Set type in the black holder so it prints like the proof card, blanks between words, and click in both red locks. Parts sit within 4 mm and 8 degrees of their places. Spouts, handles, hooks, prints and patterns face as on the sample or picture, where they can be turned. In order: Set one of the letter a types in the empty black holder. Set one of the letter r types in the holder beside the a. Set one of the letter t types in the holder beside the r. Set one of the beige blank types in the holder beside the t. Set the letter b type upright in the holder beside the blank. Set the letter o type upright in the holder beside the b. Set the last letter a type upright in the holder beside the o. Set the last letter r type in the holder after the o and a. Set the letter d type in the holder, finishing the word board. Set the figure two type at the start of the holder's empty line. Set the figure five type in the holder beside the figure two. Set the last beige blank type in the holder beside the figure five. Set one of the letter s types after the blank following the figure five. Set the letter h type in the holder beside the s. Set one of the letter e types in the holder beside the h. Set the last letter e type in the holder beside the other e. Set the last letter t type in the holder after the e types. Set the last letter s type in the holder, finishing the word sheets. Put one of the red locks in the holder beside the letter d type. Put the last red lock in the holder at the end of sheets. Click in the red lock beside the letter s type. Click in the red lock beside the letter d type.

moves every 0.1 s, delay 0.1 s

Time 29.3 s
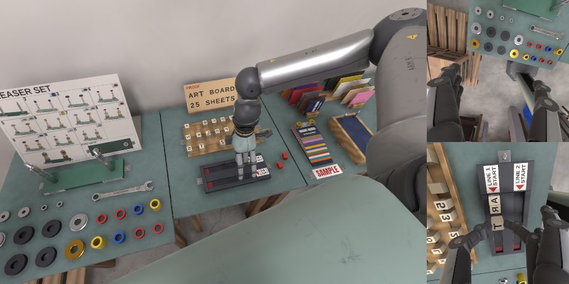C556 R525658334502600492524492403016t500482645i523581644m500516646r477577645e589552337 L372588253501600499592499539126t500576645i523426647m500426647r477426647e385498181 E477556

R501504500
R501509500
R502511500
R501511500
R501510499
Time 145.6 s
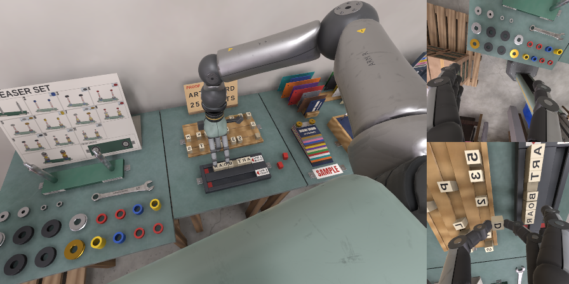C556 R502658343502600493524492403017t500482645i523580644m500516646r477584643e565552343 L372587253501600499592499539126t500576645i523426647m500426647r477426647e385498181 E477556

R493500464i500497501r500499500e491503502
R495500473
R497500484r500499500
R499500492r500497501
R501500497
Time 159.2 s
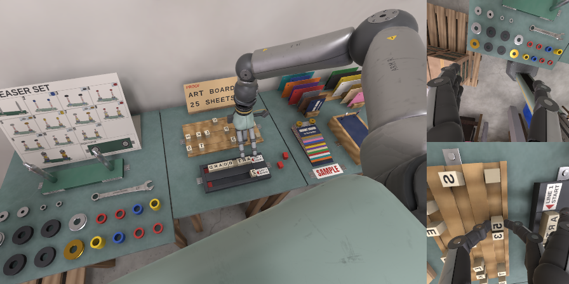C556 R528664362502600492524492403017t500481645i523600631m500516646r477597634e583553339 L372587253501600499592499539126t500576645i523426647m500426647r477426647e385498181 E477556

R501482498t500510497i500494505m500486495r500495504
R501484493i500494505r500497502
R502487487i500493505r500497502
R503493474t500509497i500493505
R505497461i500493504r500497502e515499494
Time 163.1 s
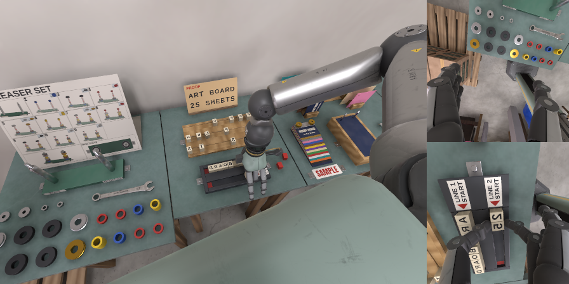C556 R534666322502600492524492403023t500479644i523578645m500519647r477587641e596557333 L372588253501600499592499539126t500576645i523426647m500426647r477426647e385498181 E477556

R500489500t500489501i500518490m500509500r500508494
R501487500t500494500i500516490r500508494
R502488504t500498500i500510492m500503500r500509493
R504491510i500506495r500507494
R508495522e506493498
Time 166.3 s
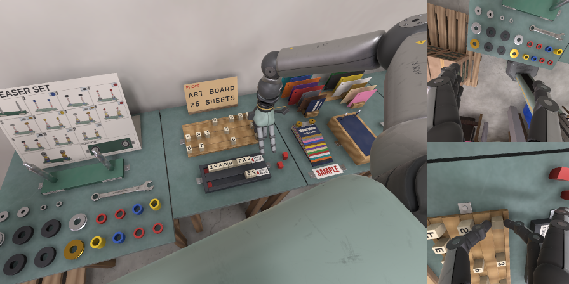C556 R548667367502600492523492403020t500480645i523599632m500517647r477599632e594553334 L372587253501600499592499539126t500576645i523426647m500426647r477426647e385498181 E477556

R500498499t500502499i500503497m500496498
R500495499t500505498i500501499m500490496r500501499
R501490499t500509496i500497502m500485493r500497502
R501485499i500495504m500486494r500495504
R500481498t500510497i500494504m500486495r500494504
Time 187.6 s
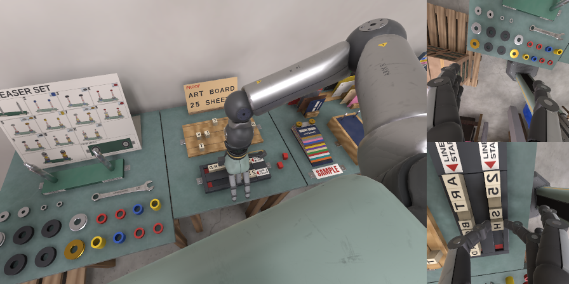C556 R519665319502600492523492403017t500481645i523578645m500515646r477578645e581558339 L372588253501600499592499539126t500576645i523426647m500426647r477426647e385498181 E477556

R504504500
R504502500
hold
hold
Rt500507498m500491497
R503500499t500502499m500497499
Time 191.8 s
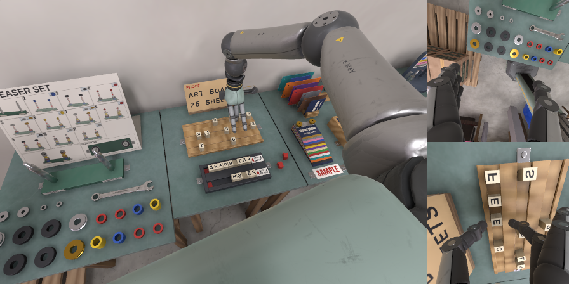C556 R521664390502600492524492403035t500473645i523600631m500526646r477602629e559557343 L372587253501600499592499539126t500576645i523426647m500426647r477426647e385498180 E477556

R501505499t500504500m500496500
Rt500504500m500496500
Rt500504500m500496500
Rt500504500m500496500
Rt500504500m500496500
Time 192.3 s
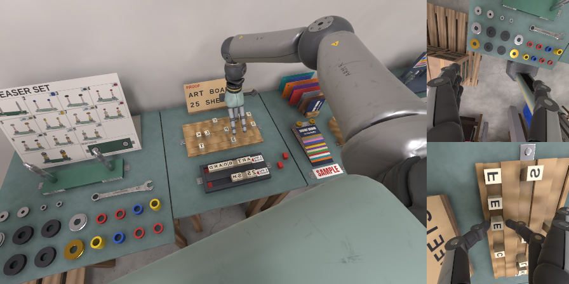C556 R521666390502600492525492403025t500478645i523600631m500520646r477602629e559558343 L372587253501600499592499539126t500576645i523426647m500426647r477426647e385498180 E477556

Rt500504500m500496500
Rt500504500m500496500
R501495499t500501500m500498500
R501490499t500504499i500501499m500493498r500498502
R500484499t500507497i500497502m500487495r500494505
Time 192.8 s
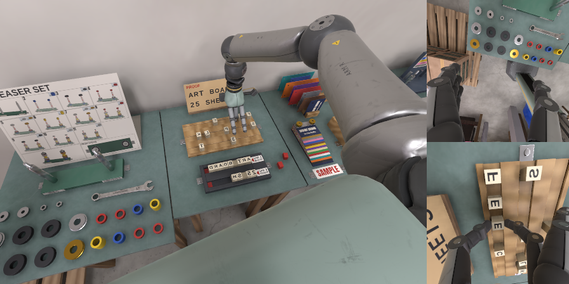C556 R521664390502600492525492403019t500481645i523600631m500518647r477602629e560557343 L372587253501600499592499539126t500576645i523426647m500426647r477426647e386498180 E477556

R501482498t500508497i500494505m500486494
R501484493t500510496i500493505m500485494r500494505
R500488486t500510497i500495504m500486495r500494505
R498493473i500496503r500493505
R498497462i500495503
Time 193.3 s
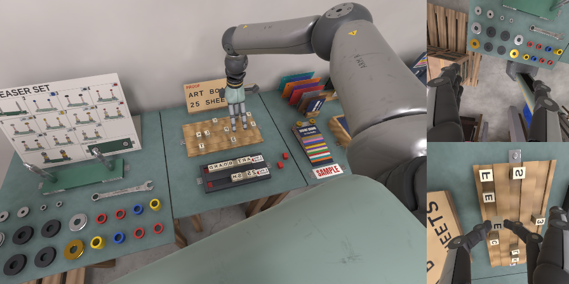C556 R521657384502600492524492403017t500481645i523592638m500516646r477593637e567552342 L372587253501600499592499539126t500576645i523426647m500426647r477426647e386498180 E477556

R497499453i500497502r500495503
R497499450r500494503e521496496
R496500448i500497501r500494504
R496500449i500498501r500494504
R496500448i500497501r500494503
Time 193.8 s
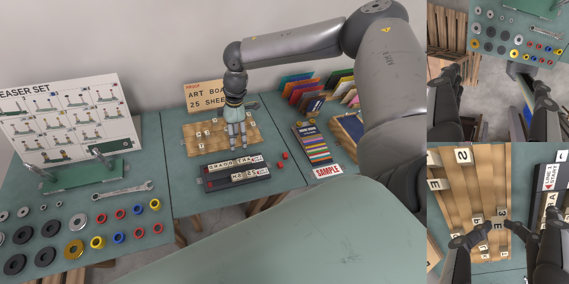C556 R519657358502600493524492403017t500482645i523586641m500516646r477585642e578551340 L372587253501600499592499539126t500576645i523426647m500426647r477426647e385498181 E477556

R496500450i500496502r500498501
R497500449
R496500449i500495502r500499500e500502501
R496500450500501500500
R496501454i500496502
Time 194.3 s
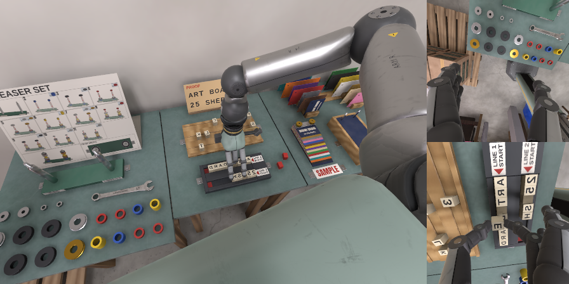C556 R516658331502600493524492403017t500482645i523580644m500516646r477581644e580553340 L372588253501600499592499539126t500576645i523426647m500426647r477426647e385498181 E477556

R497501462r500498501
R499500472
R500500484
R500500492
hold
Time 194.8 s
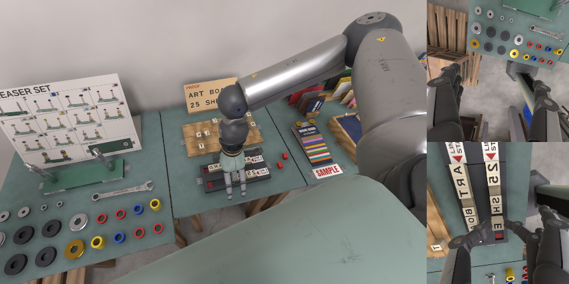C556 R515659318502600492523492403017t500482645i523578645m500516646r477579645e577555341 L372588253501600499592499539126t500576645i523426647m500426647r477426647e385498181 E477556

hold
hold
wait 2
R501504500
R501508500
R502511500
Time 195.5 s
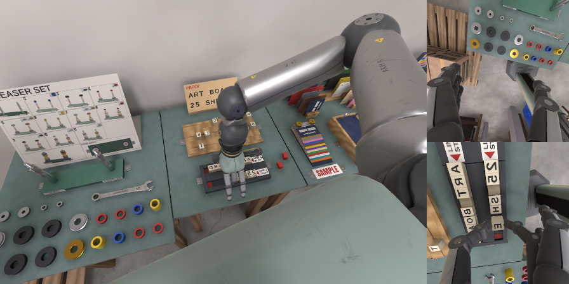C556 R515660318502600492523492403017t500482645i523578645m500516646r477579645e577556341 L372588253501600499592499539126t500576645i523426647m500426647r477426647e385498181 E477556

R501511500
R501509500
R501508499
R502506500
R503504500
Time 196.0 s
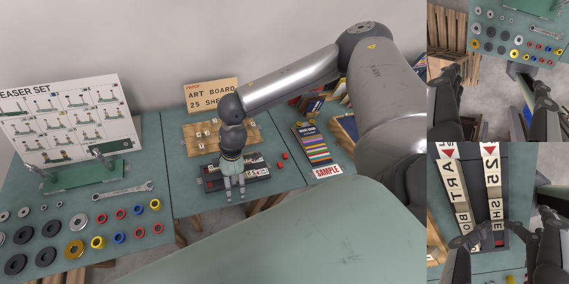C556 R516666318502600492523492403017t500482645i523578645m500516646r477579645e577560340 L372588253501600499592499539126t500576645i523426647m500426647r477426647e385498181 E477556

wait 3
Rt500505499m500493498
R502500499t500499500m500499500
Rm500501500
R502501500t500499500
Rt500499500m500501500
R502500499t500498500
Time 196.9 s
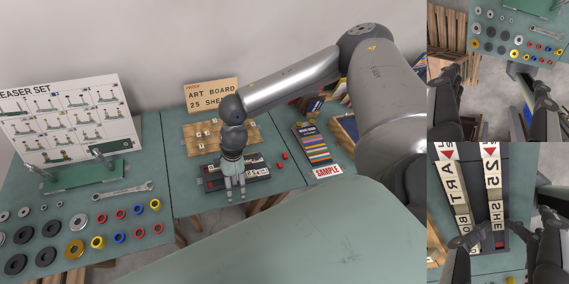C556 R516666318502600492523492403020t500481645i523578645m500518647r477579645e577560340 L372588253501600499592499539126t500576645i523426647m500426647r477426647e385498181 E477556

R502497499t500494500i500502499m500505499r500502499e500495501
R501494499t500489500i500513493m500509500r500512493
R500489500t500487500i500514492m500511500r500514492
R501486501t500491500i500514492r500515491
R502488505t500496500i500512491r500513491
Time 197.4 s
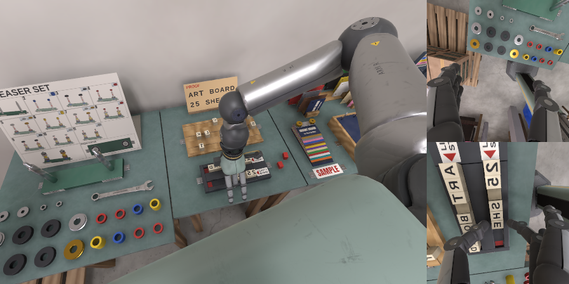C556 R516662318502600492523492403038t500471645i523589639m500527647r477589639e578556340 L372587253501600499592499539126t500576645i523426647m500426647r477426647e385498181 E477556

R504492512i500511492r500510492
R506495526i500505496r500507494
R509498539i500507494
R511500547i500504496
R512500551i500503497e507494499
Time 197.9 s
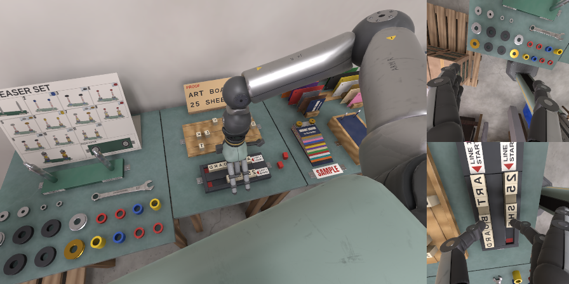C556 R519659332502600492523492403044t500468645i523601631m500530647r477601630e583553339 L372587253501600499592499539126t500576645i523426647m500426647r477426647e385498181 E477556

R511499551r500501499e501494500
R511499551e498495502
R512500550
R512500552
R511500550
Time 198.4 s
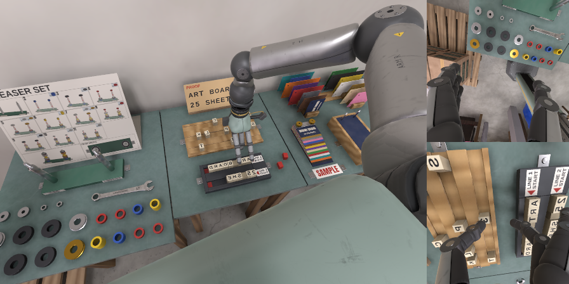C556 R525660360502600492524492403044t500468645i523602629m500530647r477602629e582552339 L372587253501600499592499539126t500576645i523426647m500426647r477426647e385498181 E477556

R511500551
R511500550
R510500544
R509499537
R507499528
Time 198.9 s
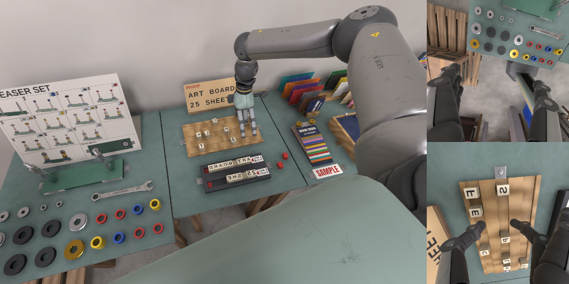C556 R530660386502600492524492403044t500468645i523602629m500530647r477602629e570554342 L372587253501600499592499539126t500576645i523426647m500426647r477426647e385498180 E477556

R505499517
R502499507
R501499501
R501500500500500500500
R501500499
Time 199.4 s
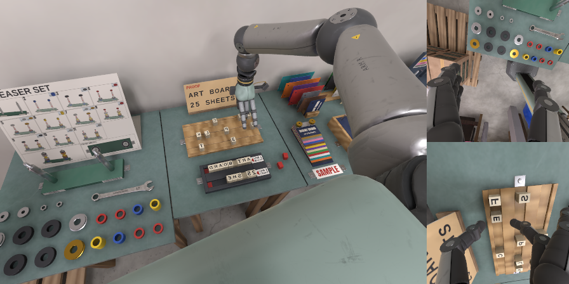C556 R531660393502600492524492403044t500468645i523602629m500530647r477602629e567554343 L372587253501600499592499539126t500576645i523426647m500426647r477426647e385498180 E477556

hold
hold
hold
R501504499t500503500m500497500
R501510499t500505500m500495500
R501513499
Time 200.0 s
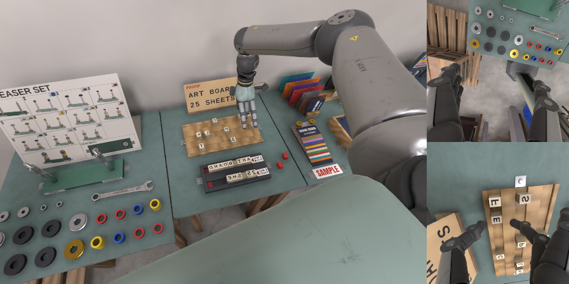C556 R532662393502600492524492403040t500470645i523602629m500528647r477602629e566556343 L372587253501600499592499539126t500576645i523426647m500426647r477426647e385498180 E477556

R500512499t500505500m500495500
R500509499t500505500m500495500
R501504499t500505500m500495500
Rt500505500m500495500
Rt500505500m500495500
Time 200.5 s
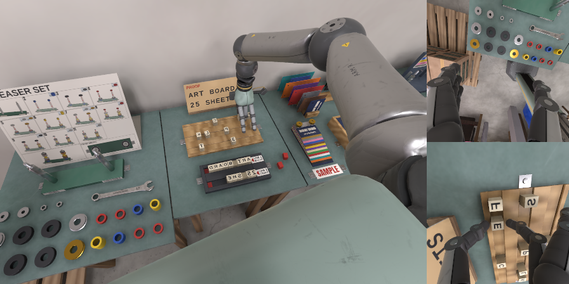C556 R532666393502600492524492403026t500477645i523602629m500521647r477602629e565559343 L372587253501600499592499539126t500576645i523426647m500426647r477426647e385498180 E477556

Rt500505500m500495500
Rt500505500m500495500
Rt500505500m500495500
Rt500502499m500496498
R500495499t500505498i500496503m500491496r500496503
R500490499t500508497i500494505m500485494r500494505
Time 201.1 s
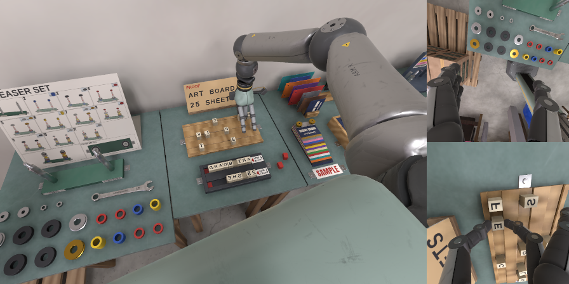C556 R532666393502600492524492403019t500481645i523602629m500517647r477602629e565558343 L372587253501600499592499539126t500576645i523426647m500426647r477426647e385498180 E477556

R501485499t500509497i500494505r500494505
R501482498t500510497i500494505r500494505
R499484493i500494505r500494505e504488500
R497487485i500493505r500493505
R494493471i500493504r500493504
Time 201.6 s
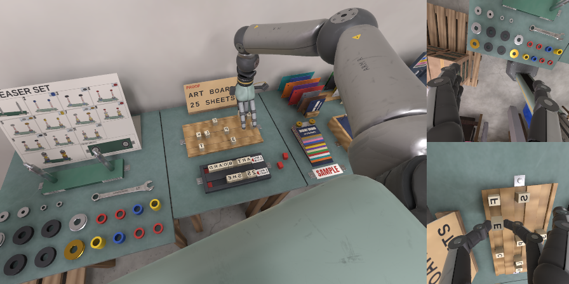C556 R531659391502600492524492403017t500481645i523594636m500516646r477594636e569552342 L372587253501600499592499539126t500576645i523426647m500426647r477426647e385498180 E477556

R490497459i500493504r500493504
R488499452i500493504r500493504
R487499447i500493504r500493504
R486499446i500493504r500493504
R486500447i500494503r500494503e507500498 Le499499503
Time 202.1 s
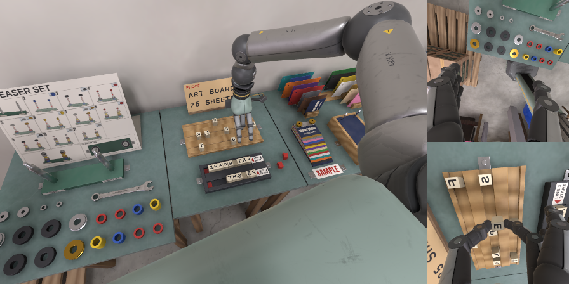C556 R525657367502600493524493403017t500481645i523583643m500516646r477583642e580551340 L372587253501600499592499539126t500576645i523426647m500426647r477426647e385498181 E477556

R486500447e502499499
R486500446
R486500447
R486500446
R487501449
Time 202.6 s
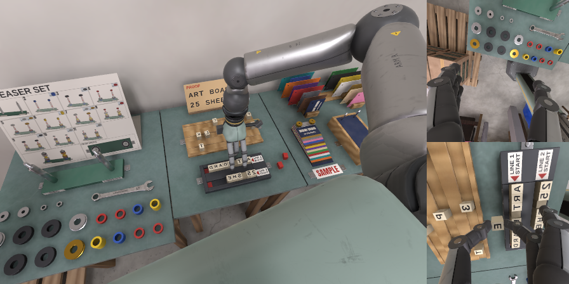C556 R517658339502600493523492403017t500481645i523579645m500516646r477579645e580553340 L372587253501600499592499539126t500576645i523426647m500426647r477426647e385498181 E477556

R488501451
R490500461
R492500470
R496500482e489501502
R499500491e493499501
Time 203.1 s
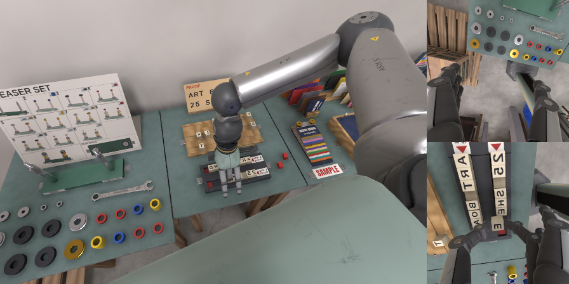C556 R511658318502600492523492403017t500481645i523579645m500516646r477579645e573555342 L372588253501600499592499539126t500576645i523426647m500426647r477426647e385498181 E477556

R500500496
hold
hold
hold
hold
R501504501
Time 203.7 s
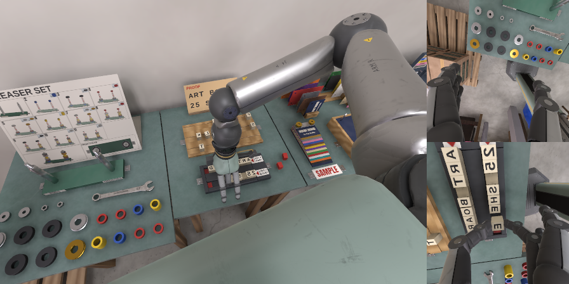C556 R511659316502600492523492403017t500481645i523579645m500516646r477579645e572556342 L372588253501600499592499539126t500576645i523426647m500426647r477426647e385498181 E477556

R502508501
R502511500
R501511500
R501510500
R501508500
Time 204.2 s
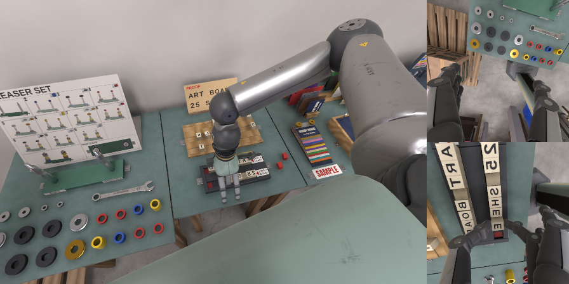C556 R511664317502600492523492403017t500481645i523579645m500516646r477579645e572560342 L372588253501600499592499539126t500576645i523426647m500426647r477426647e385498181 E477556

R502505500
R503503500
hold
hold
R501501499
